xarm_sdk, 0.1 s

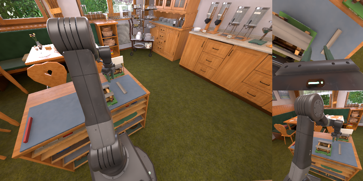R 548 -203 917, -1 2 -100, 57 -82 -2, 42. Base. Camera -99 -44 1402, 61 -38 -70, -53 -85 0
arm.set_servo_cartesian([548.2, -203.5, 916.5, -178.7, -0.3, 35.1])
arm.set_gripper_position(322)
base.move(0.0, 0.0, 0.0)

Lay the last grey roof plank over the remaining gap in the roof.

arm.set_servo_cartesian([551.9, -224.5, 911.9, -179.3, 0.1, 25.9])
base.move(-0.1, 0.1, 0.0)
